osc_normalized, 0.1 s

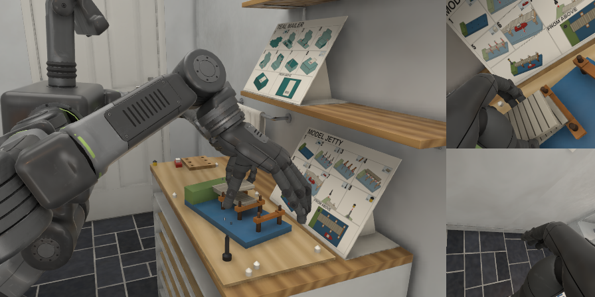R 400 -423 1053, 0 0 -100, 91 -42 0, 96, tips 15 -12 123, 21 106 124, 4 106 125, -13 107 122, -28 104 102. L 492 115 880, -1 0 -100, -96 -28 1, 53, tips 16 -11 124, 24 -78 125, 6 -78 125, -10 -43 56, -22 -42 51. Base. Camera 242 -919 1295, 18 95 -27, 98 -18 0

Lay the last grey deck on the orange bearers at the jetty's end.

[0.001, -0.002, -0.001, 0.000, 0.000, 0.000, -1.00, 0.000, 0.000, 0.000, 0.000, 0.000, 0.000, 0.000, 0.000, 0.000, 0.000, 0.000, 0.000, 0.000, 0.000, 0.000, 0.073, -0.133, -0.042, 0.000, 0.002, 0.055, 0.21, 0.000, 0.000, 0.000, 0.000, 0.000, 0.000, 0.000, 0.000, 0.000, 0.000, 0.000, 0.000, 0.000, 0.000, 0.000, 0.000, 0.000, 0.000]
